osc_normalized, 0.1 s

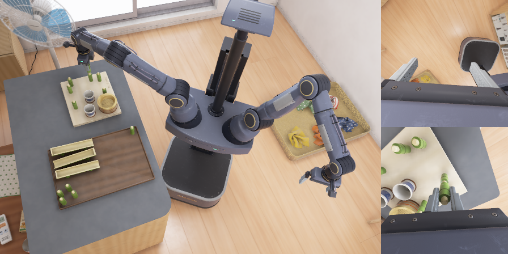R -41 -731 138, 0 0 -100, -98 -21 0, 21. L 306 497 275, 0 0 -100, 0 -100 0, 110. Camera 938 -37 1509, -51 -4 -86, -27 95 12

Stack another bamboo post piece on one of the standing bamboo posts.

[-0.002, 0.006, -0.013, 0.000, 0.000, 0.000, 1.00, 0.000, 0.000, 0.000, 0.000, 0.000, 0.000, -1.00]
